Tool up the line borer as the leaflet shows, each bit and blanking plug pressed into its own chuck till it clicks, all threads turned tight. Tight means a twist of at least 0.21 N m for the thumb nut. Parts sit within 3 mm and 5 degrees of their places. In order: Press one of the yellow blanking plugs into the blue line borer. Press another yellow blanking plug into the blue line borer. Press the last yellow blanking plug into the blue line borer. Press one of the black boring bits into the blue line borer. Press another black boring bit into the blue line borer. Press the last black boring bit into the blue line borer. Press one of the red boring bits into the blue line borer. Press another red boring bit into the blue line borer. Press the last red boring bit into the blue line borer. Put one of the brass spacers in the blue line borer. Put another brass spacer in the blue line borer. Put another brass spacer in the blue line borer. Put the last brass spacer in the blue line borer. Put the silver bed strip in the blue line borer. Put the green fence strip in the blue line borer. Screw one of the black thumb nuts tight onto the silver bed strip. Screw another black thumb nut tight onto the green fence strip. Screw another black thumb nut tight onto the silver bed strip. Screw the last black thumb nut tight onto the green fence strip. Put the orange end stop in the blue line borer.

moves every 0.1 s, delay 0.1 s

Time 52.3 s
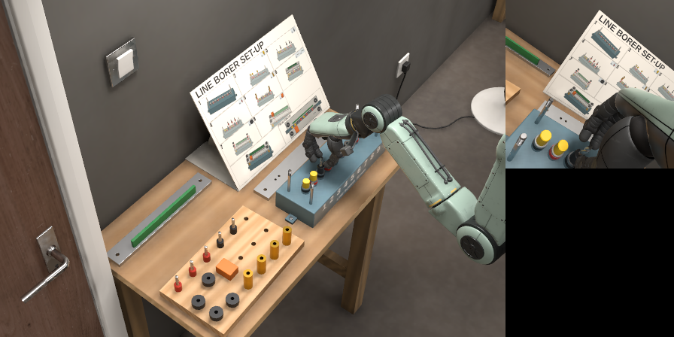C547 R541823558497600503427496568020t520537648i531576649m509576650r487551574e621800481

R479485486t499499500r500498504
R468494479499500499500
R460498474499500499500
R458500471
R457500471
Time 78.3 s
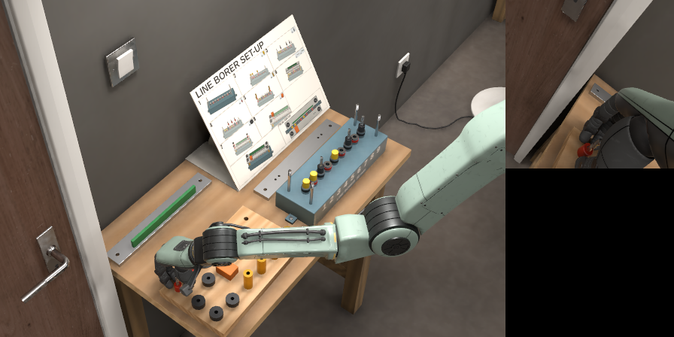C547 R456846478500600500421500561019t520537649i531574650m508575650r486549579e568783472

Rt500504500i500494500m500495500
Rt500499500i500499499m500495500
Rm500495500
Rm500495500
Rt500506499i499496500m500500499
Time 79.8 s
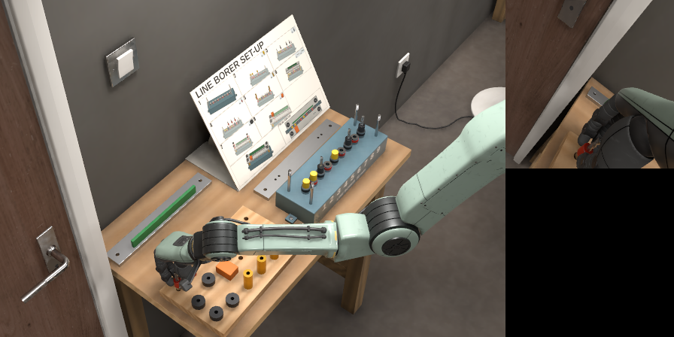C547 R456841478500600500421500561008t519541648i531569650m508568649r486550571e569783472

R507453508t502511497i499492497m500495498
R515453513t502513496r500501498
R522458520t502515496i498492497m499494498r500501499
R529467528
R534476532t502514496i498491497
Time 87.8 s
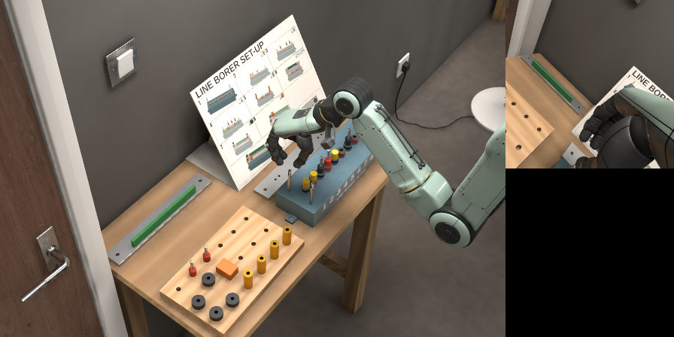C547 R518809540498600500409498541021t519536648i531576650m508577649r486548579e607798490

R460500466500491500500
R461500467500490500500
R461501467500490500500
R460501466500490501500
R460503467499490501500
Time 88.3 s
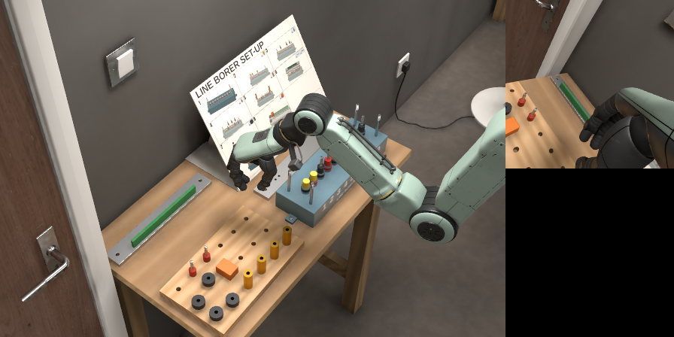C547 R496809521500600500403500524021t519536648i531576650m508577649r486548579e595795490

R462509469500488500500
R465517471500487500500
R470528474500492500500
R476537479
R484544486
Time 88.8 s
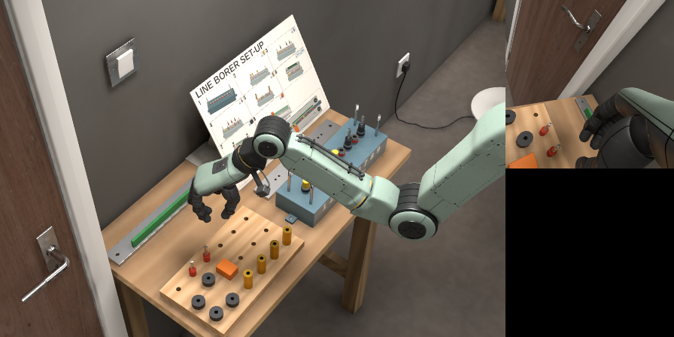C547 R476816504501600501400501505021t519536648i531576650m508577649r486548579e583791488

R490548492499500502500
R496546497
R500541500
R501530501
R501520501
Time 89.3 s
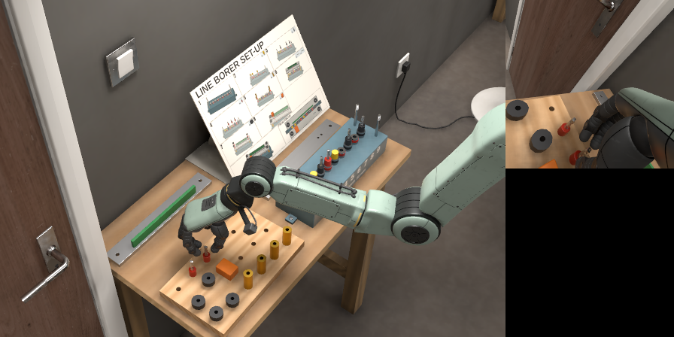C547 R471840499501600500400501504021t519536648i531576650m508577649r486548579e585792486

R501510502
hold
R500500501
hold
Rt500501500i500499500m500499500
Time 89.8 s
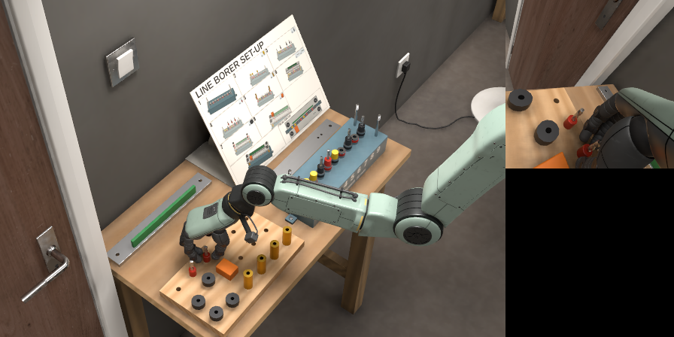C547 R471846499500600500400500504021t519536648i531576650m508577649r486548579e586792486

R500501500t500504500i500495500m500496500
R500502500
Rt500504500i500495500m500496500
Rt500504500i500495500m500496500
Rt500499500i500495500m500496500
Ri499500500m500496500
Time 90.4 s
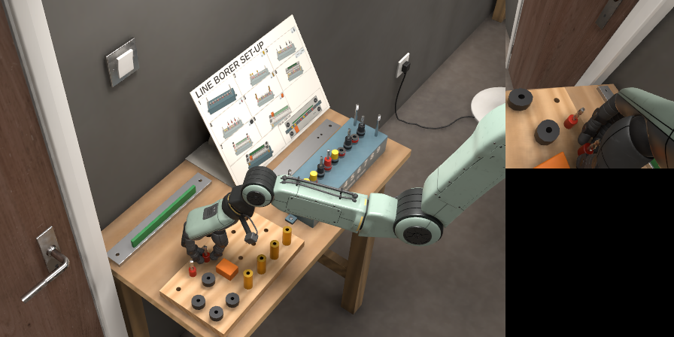C547 R471846499500600500400500504011t519540649i531570650m508571650r486548579e586792486

Rt501504499i499498499m500499500
Rt501512497i499496498m500499498r500500498
Rt501514496i499494498m500498498r500500496
Rt501511497m500497498
R500499500r500500497
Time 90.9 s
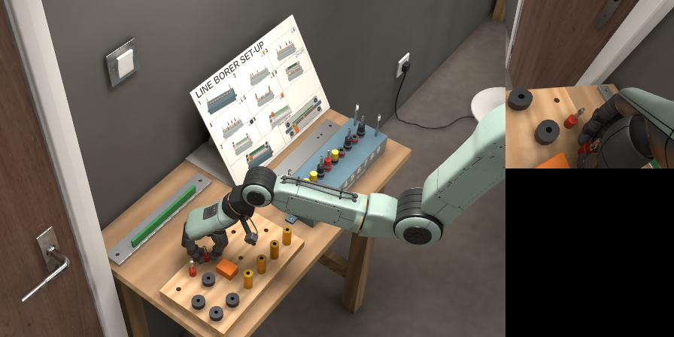C547 R471846499500600500400500504008t519542648i531569650m508570649r486548576e586792486

R500497500m499496499r500500497
R500496500r500500497
R500495500t502510497i499493498r500501497
R500493500t502511497m500496498r500501497
R500490500r500501497
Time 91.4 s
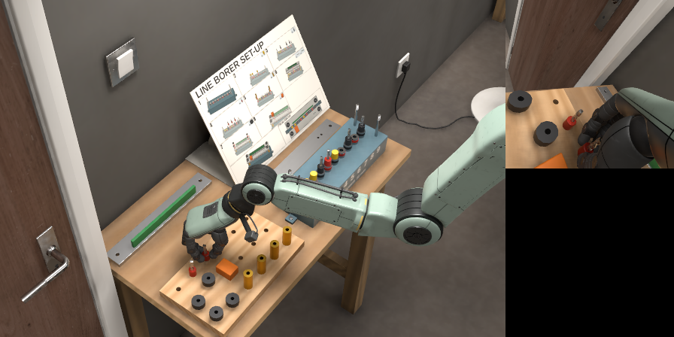C547 R471844499500600500400500504008t519542648i531569650m507569649r486549572e586792486

R500484500i498492497m500496498r500501497
R501476501t501512496
R503464503r500501498
R507455506t502513496i498492497m500495498r500502499
R514453512500500499500t502514496i498491497
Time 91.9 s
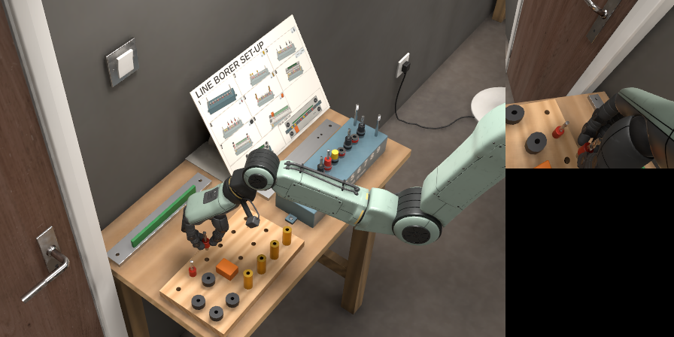C547 R472830500499600500400499504007t519542648i531569650m508569649r486551568e585792486

R521457519
R528466526500501499500
R533475530500503499500
R536485533500503499500
R539493534500503499500
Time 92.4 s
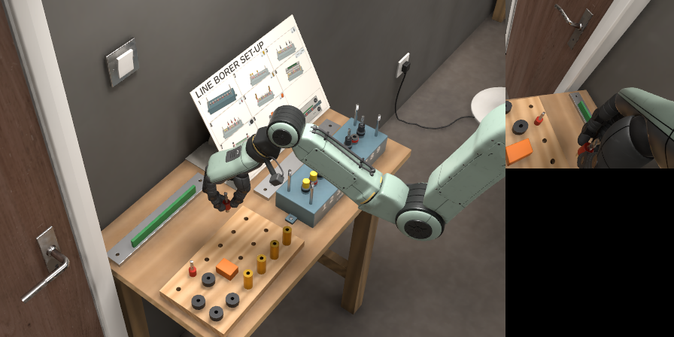C547 R486811513499600501400499507007t519543648i531569650m508569649r486552567e588793490

R540498535500503499500
R540500536500502499500
R540501536500502499500
R540501536500503499500
R539501536
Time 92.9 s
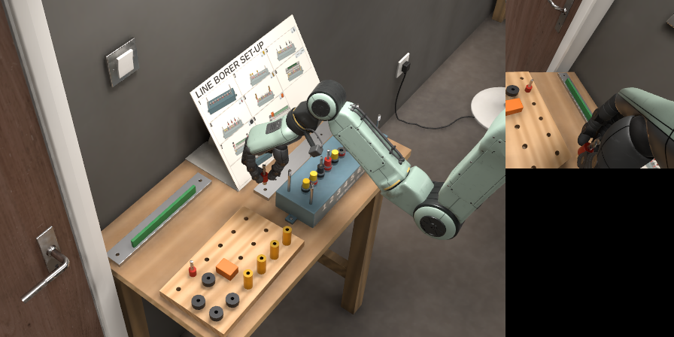C547 R508810533499600501401499512007t519543648i531569650m508569649r486552567e600796493

R540501536500502499500
R540500536500503499500
R539500535
R539501535500502499500
R540501536500503499500
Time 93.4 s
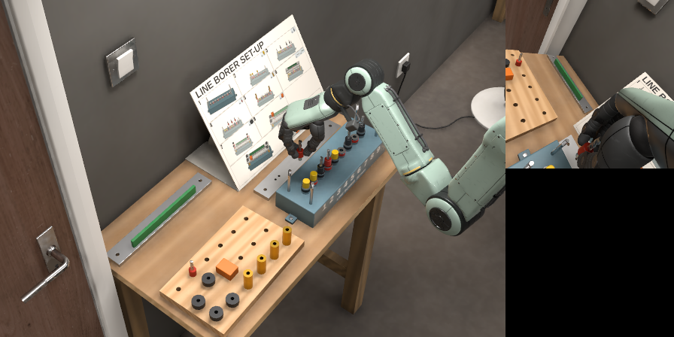C547 R529810553499600501401499516007t519543648i531569650m508569649r486552567e607797496

R540500536500503499500
R539502535500502499500
R537509533500502499500
R533516530501503499500
R523526522
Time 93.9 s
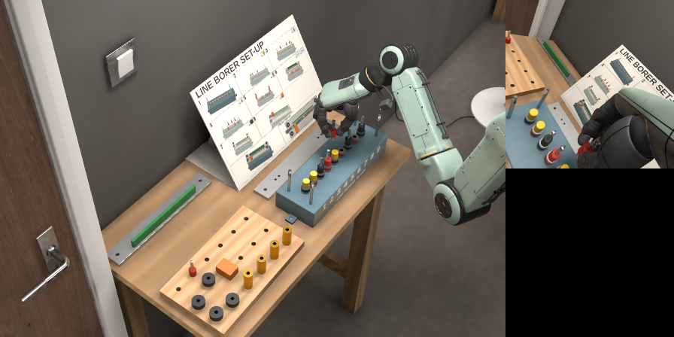C547 R550813573499600500402499521007t519543648i531569650m508569649r486552567e612796502

R513533512
R506528505
R502518501
R500509499
hold
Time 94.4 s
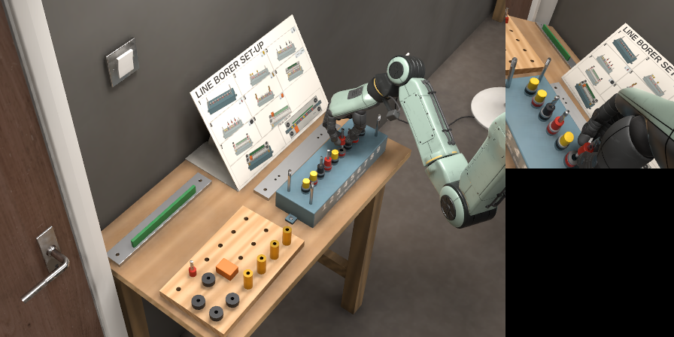C547 R556826578500600500402500522007t519543648i531569650m508569649r486552567e615797501

hold
hold
R500500500499500501500
R501501500499500502500
R501503500499500502500
R500505500
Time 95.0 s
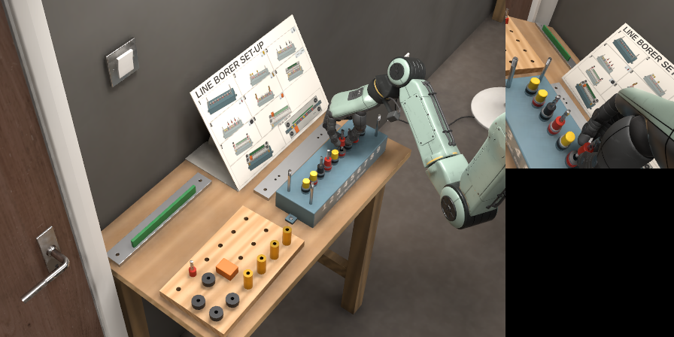C547 R556826578498600500402499522007t519543648i531569650m508569649r486552567e616797500

R500505500
R500505500
hold
hold
hold
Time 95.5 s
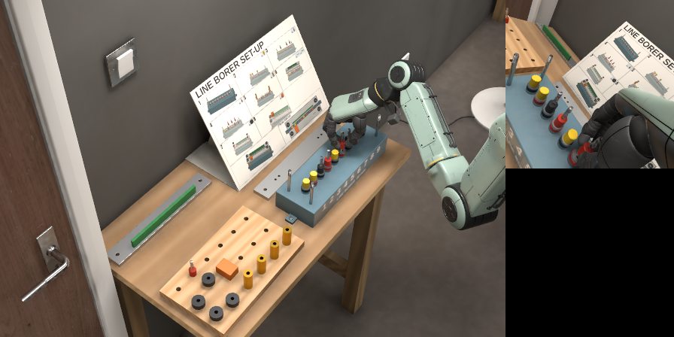C547 R556829578498600499402498522007t519543648i531569650m508569649r486552567e616797499

R500505500t503520493i497487495m500492496
R500510500t503522492i497485495m500491496
R500513500t504523492m499490496
R500513500i497485494m499490496
R500513499
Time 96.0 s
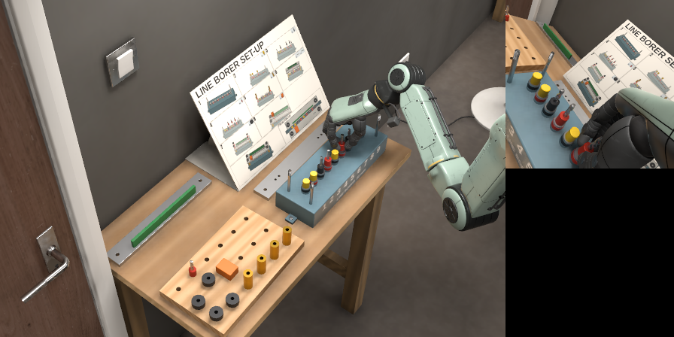C547 R556831578497600500402497522006t519543648i532568650m508568649r486552567e616797499

R500513500t504524491i496486494
Rt503524491i496488495
hold
R500505500
R500501500
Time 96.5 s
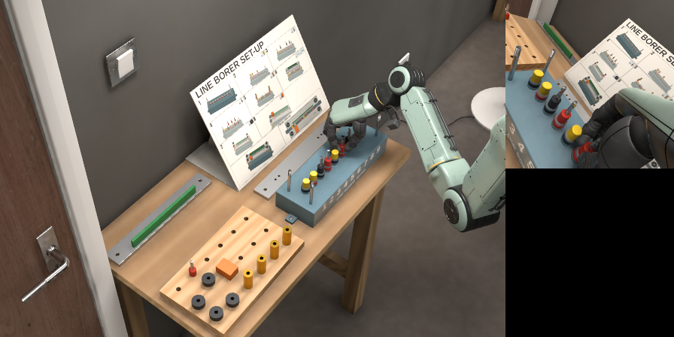C547 R556832578497600500402497522005t519543648i531568650m507567649r486552567e616797499

R499499500
R499498500
R500498500
R500498500
hold
hold
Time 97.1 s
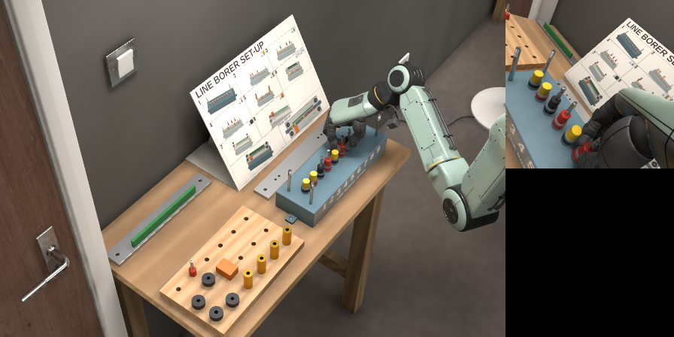C547 R556832578498600499402498522007t519543648i532569650m507568649r486552567e616797499

Rt502512496i499493498m500495498
R500499500t500499500i500499500m500499500
Ri500501500m500501500
hold
Rt500500499i499501500m500501500
Ri499501500m500501500
Rt500496500i500505500m500505500r500500501
Rt501494501i500507499m500507500r500498505
Rt501495501m501506500r500499506
R500499500t501499500i500502499m501503500r500499506
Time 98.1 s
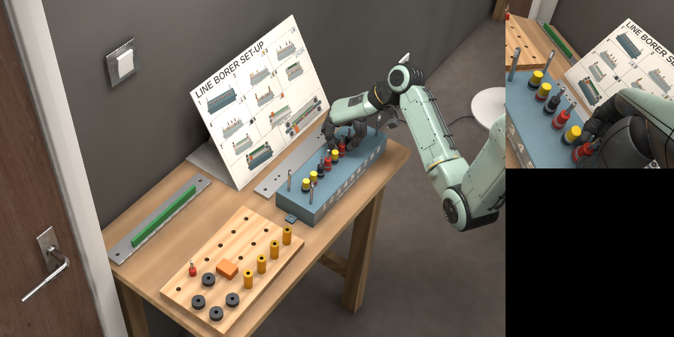C547 R556832578498600499402498522020t519536648i531576650m507575649r486551571e616797499

R500490500i500499500m501500500r500499506
R499478500r500498505
R498465499r500498504
R496458496
R486466487500499500500
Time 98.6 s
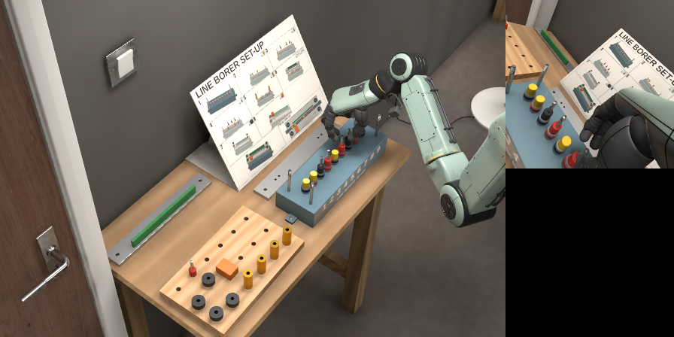C547 R555820577497600500402498522021t520536648i531576650m508576649r486548579e615797501

R476479477500497500500
R468490470500496499500
R463497466499496499500
R461500464499496500500
R461500464500495501500
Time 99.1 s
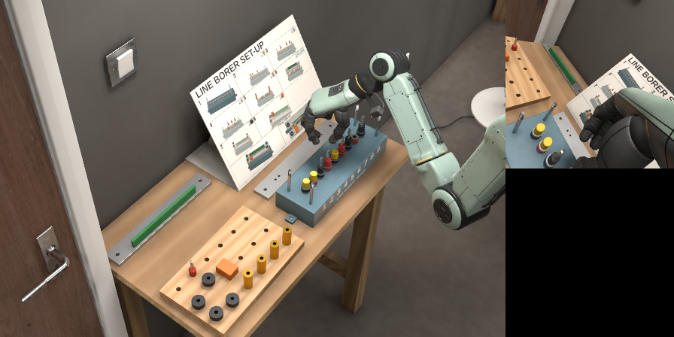C547 R540811562499600500401499516021t520536648i531576650m508576649r486548579e611797500

R462500464500495501500
R461500464500496500500
R461500464500496500500
R461500464500496501500
R462500465499496501500
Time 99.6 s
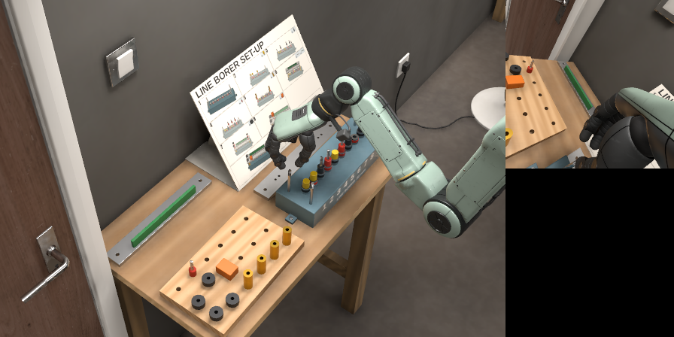C547 R518812542500600500400500508021t520536648i531576650m508576649r486548579e606797495

R462500465499496501500
R461500464500496501500
R461500464500496500500
R461500464500496500500
R461499464500495501500
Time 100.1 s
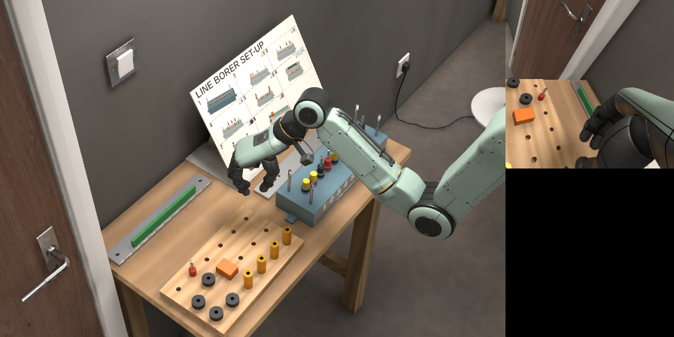C547 R497812521501600500400501500021t520536648i531576650m508576649r486548579e596795492

R462500465500495501500
R462501465500496501500
R461505465500495501500
R462511466499494500500
R466521469499495500500
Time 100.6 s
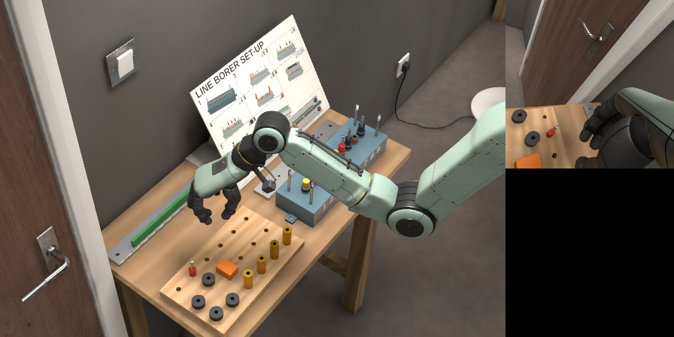C547 R476813501501600501400501491021t520536648i531576650m508576649r486548579e583791489

R471531474
R479541481500499502500
R486546488
R493546494
R498541499
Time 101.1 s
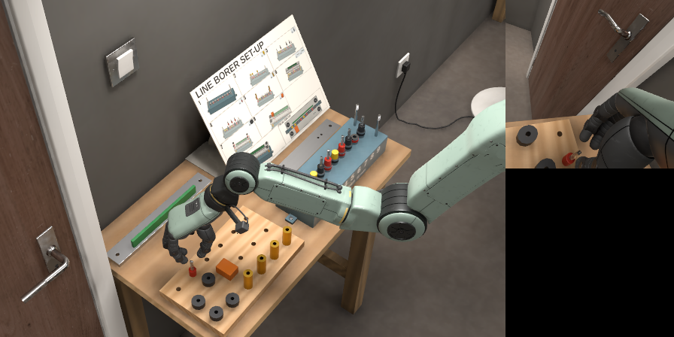C547 R464834489501600500401501487021t520536648i531576650m508576649r486548579e576788485

R500531501
R500519501
R501509501
R501503501
hold
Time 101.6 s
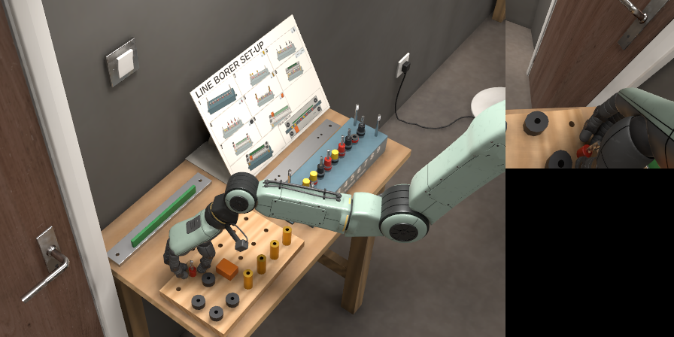C547 R463846489500600500401500487021t520536648i531576650m508576649r486548579e577788485

hold
R501501500i500499500m500499500
R501502500t500503500i500496500m500496500
R500502500500501500500m500496500
Rt500503500i500496500m500496500
Rt500503500i500496500m500496500
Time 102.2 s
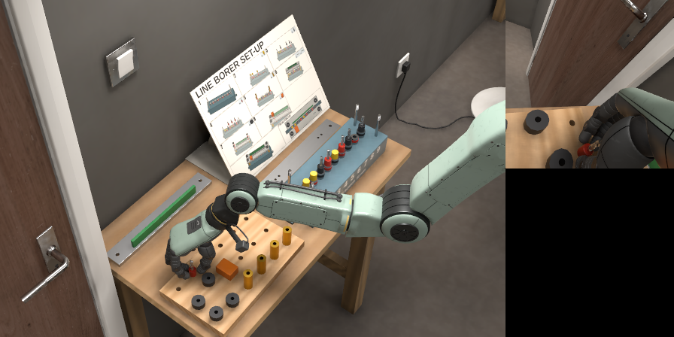C547 R464846489500600500401500488015t520538648i531573650m508573650r486548579e578789485

Ri500496500m500496500
Rt500498500i500495500m500495500
Rt500502499i499499499m500499499
Rt501509498i499498499m499498499r500501498
Rt501516496i499496498m499496498r500500496
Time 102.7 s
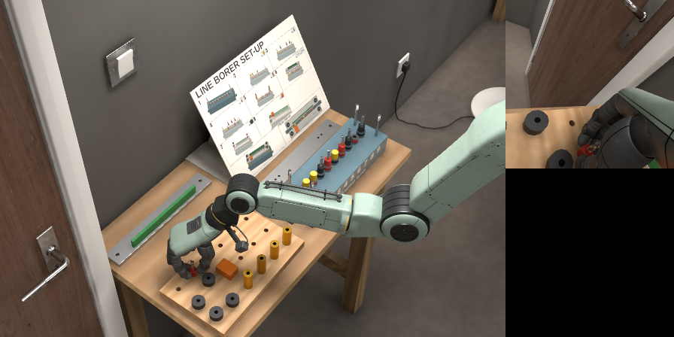C547 R463846489500600500401500488011t520538648i531568650m509568650r486548579e578789485

R501498500t501515496i499494498m499494497
R501497500i498492497m500493497r500500497
R500496500i498491497r500500497
R499495500r500500497
R499493500r500501497
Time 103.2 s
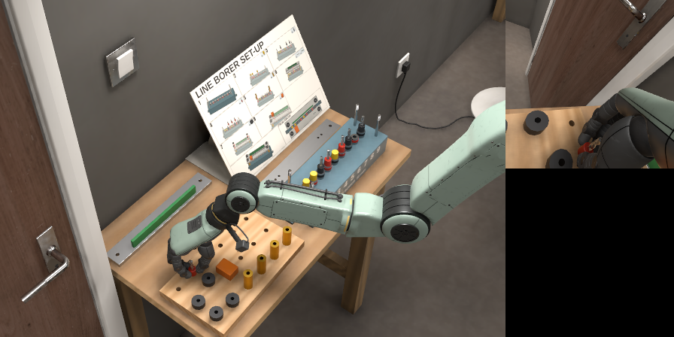C547 R464845489500600500401500488007t520542648i531570650m508568649r486549574e578789485

R500491500t501513496r500501497
R501485500
R501476501r500501497
R503464504
R507455507
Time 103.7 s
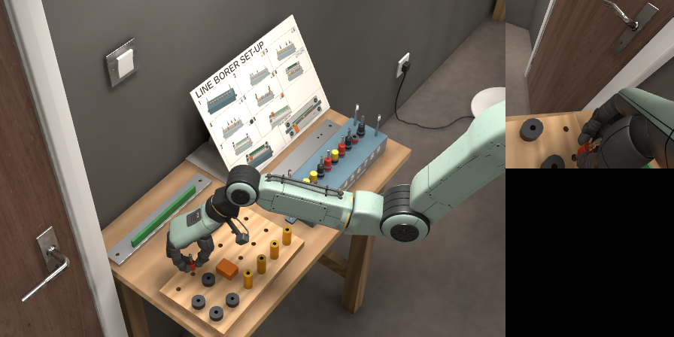C547 R464838489500600500401500488007t520542648i531569650m508568649r486550570e578789485

R513453513r500502499
R519457519
R526466526500501499500
R532475531500503499500
R536484535500505499500
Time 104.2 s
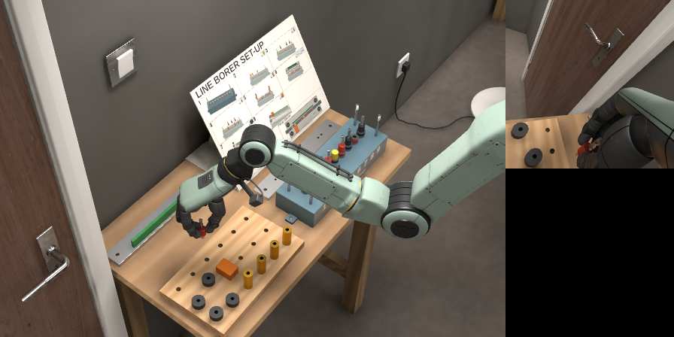C547 R472815498499600500401499489007t520542648i531569650m508568649r486552568e580789488

R537492537500505499500
R537497537500505499500
R538500537500504499500
R538501537500503499500
R538500537500504499500
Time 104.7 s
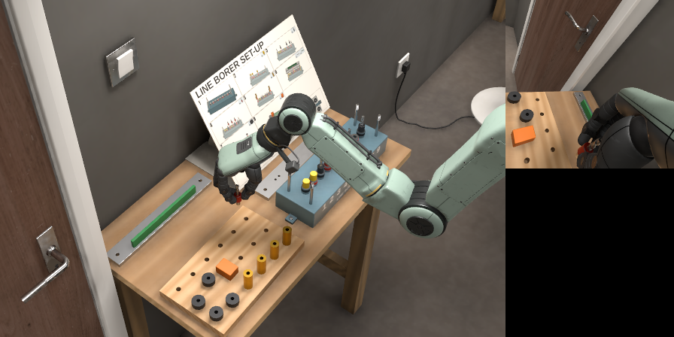C547 R492810518499600500400499497007t520542648i531569650m508568649r486552568e592794492

R539500537500504498500
R538501537500504499500
R538501537500504499500
R538500537500504499500
R538500538500504499500
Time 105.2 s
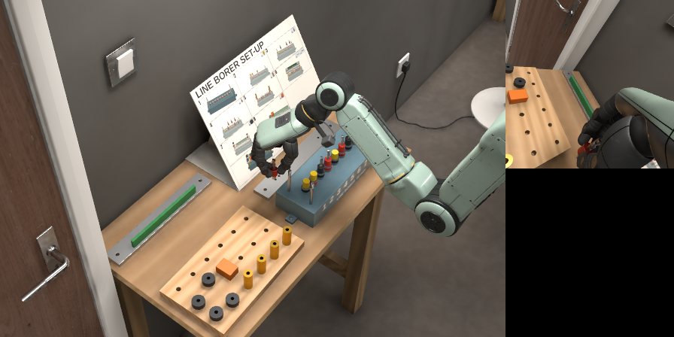C547 R513810538499600500400499505007t520542648i531569650m508568649r486552568e602796495

R538501538501504499500
R538500537501503499500
R538500537500503499500
R537500537500504499500
R537500537500504499500
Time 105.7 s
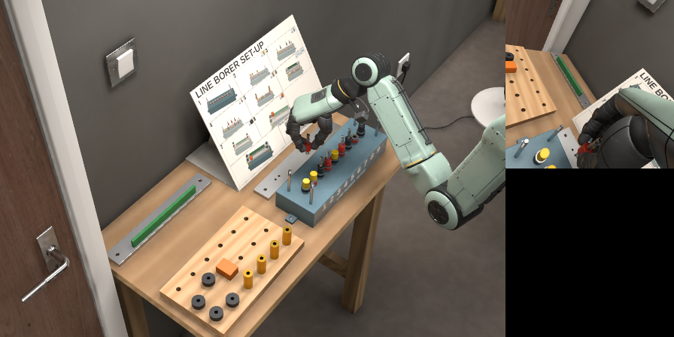C547 R534810559500600500401500511007t520542648i531569650m508568649r486552568e608796500

R538500537500504499500
R538500536500504499500
R537500536501504499500
R536501535501504499500
R531507530500503499500
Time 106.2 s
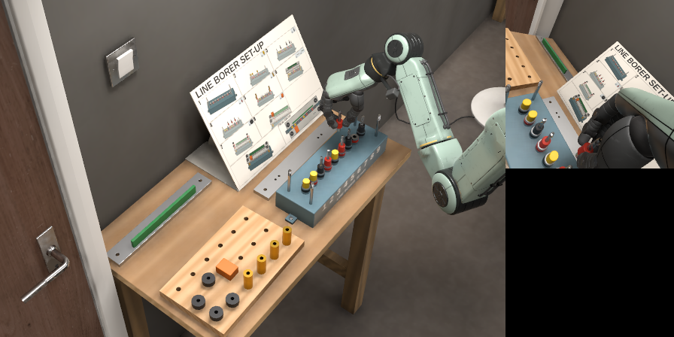C547 R554810580500600500402500519007t520542648i531569650m508568649r486552568e612794509

R524516523500502499500
R513526513
R504533505
R501528500
R500518499
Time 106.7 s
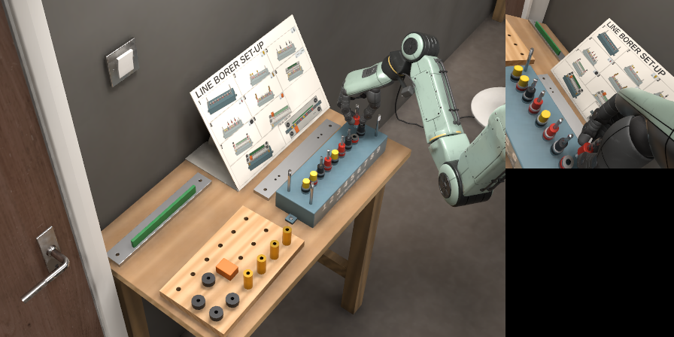C547 R565821591500600499402501522007t519542648i531569650m508568649r486552568e615794512

R500509499
hold
hold
hold
hold
hold
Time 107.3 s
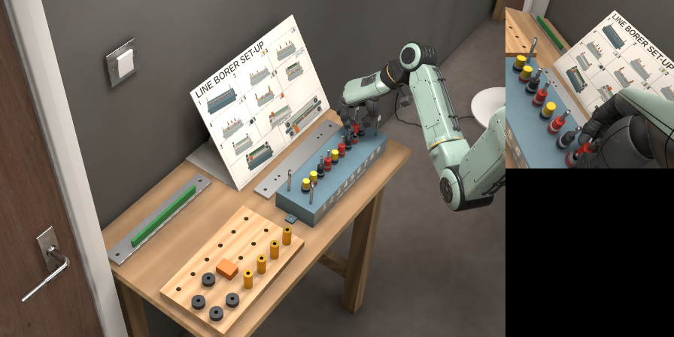C547 R565826591501600500402501522007t519542648i531569650m508568649r486552568e616794510

R501500500500500503500
R501501500500500505500
R501503500
R500505500
R500506500
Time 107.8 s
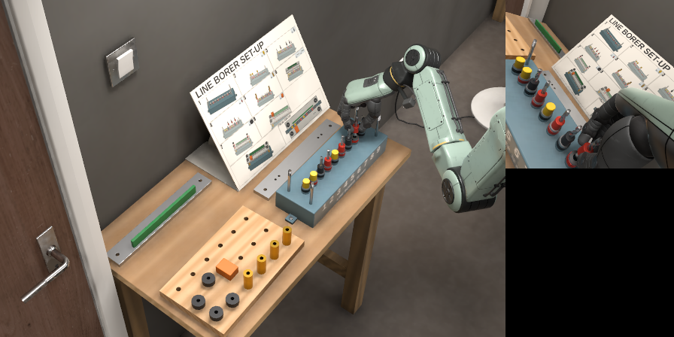C547 R565827591496600500402496522007t519542648i531569650m508568649r486552568e617795509

R500505500
R500503500
hold
hold
hold
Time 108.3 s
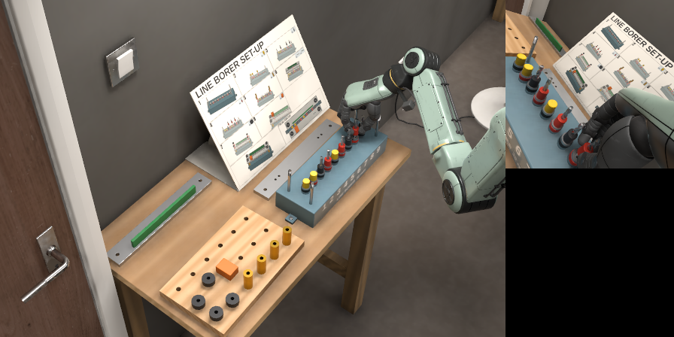C547 R565829591496600500402496522007t519542648i531569650m508568649r486552568e617795508

R500505500t503520493i497488495m499492496
R500510500t503522492i497487495m499491496
R500513500t503523492i497486495m499490496
R499512500
R500513500499500500500m500491496
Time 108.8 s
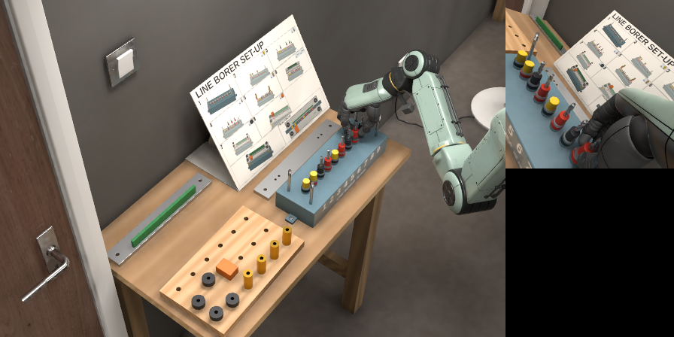C547 R565831591496600500402496522006t519543648i531569650m507567649r486552568e617795508

R500513500
Rt503523491i498488495m500491495
R499509500
R499505500
R500501500
R499498500
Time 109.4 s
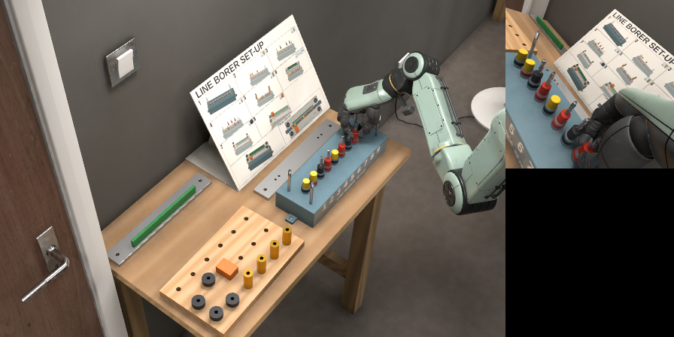C547 R565832591496600500403496522006t520543648i531569649m508566649r486552568e617795508

R499497500
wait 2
Rt501512496i498494498m500495498
R500498500t500501500i500499500m500499500
R500499500t500499500i500501500m500501500
hold
Rt500500499i500501499m500501499
Rm500501500
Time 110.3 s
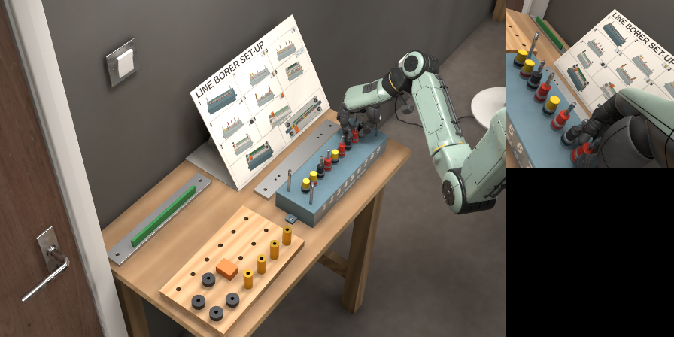C547 R565832591496600499402496522010t520540648i532571650m508568649r486552568e617795508

Rt500496500i500504500m500505500
Rt500499500i500502500m500503500
R500493499t500496500i500504500m500506500r500499502
R500483499t500496500i500505500m500506500r500498506
R500471500t500496501m500506501r500499506
R500461500i499503501r500499507
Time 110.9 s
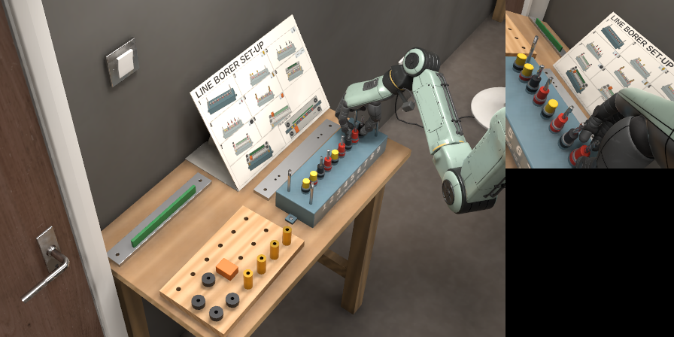C547 R565828591496600499402496522021t519536648i532576649m508575649r486551570e617795508

R497463496500501500500r500499506
R493473489500502500500r500498505
R486486477499503499500
R478495465499504499500
R473499458500505500500
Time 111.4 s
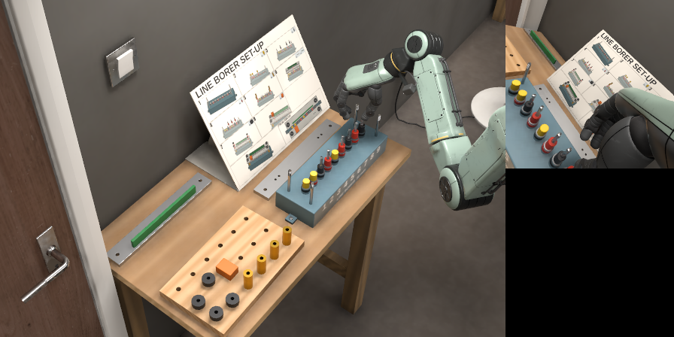C547 R562812585497600500403497525026t519533649i531579650m508578650r486548579e615795509

R473500456500505500500
R473500456500505500500
R473500456500506500500
R473500456499506500500
R473500456499505500500
